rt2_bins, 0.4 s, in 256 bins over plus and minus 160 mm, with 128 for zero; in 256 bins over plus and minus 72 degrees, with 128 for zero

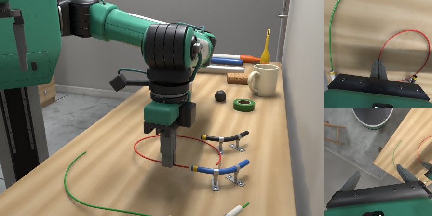R 577 -28 1042, 0 0 -100, 0 100 0, 110. L 678 248 858, 0 0 -100, -66 75 0, 1. Camera 1121 17 1153, -84 41 -36, 44 90 0

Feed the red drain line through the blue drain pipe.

0 128 128 128 128 128 128 0 138 138 128 128 128 128 254
